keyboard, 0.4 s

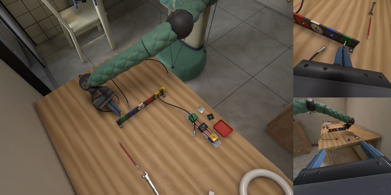R -458 694 1118, 35 15 -92, -91 -18 -38, 110. L -234 856 424, 60 63 -49, -64 1 -77, 4. Camera 1642, -9 86 50, 100 10 0

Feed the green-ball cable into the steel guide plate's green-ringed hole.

L> d14 f1 s18 z18
